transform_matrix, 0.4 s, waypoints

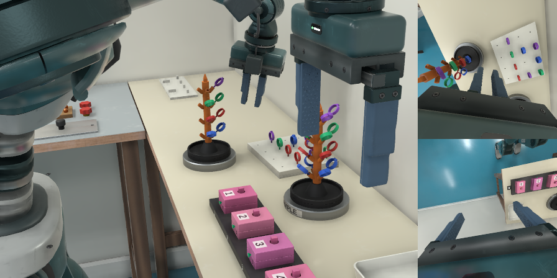R 315 -362 324, 0 0 -100, 0 100 0, 110. L 474 309 149, -11 18 -98, 83 -53 -18, 20. Base. Camera 88 -767 515, 24 90 -37, 96 -27 -5
right matrix: -1.000 -0.001 0.000 0.315 -0.001 1.000 0.001 -0.362 0.000 0.001 -1.000 0.324; gripper: 0.110
left matrix: 0.554 0.826 -0.105 0.474 0.828 -0.532 0.176 0.309 0.089 -0.185 -0.979 0.149; gripper: 0.020
base: 0.000 0.000 0.000

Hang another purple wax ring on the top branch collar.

right matrix: -1.000 -0.001 0.000 0.315 -0.001 1.000 0.000 -0.362 0.000 0.000 -1.000 0.324
left matrix: 0.211 0.977 -0.032 0.515 0.974 -0.213 -0.078 0.342 -0.084 -0.015 -0.996 0.107
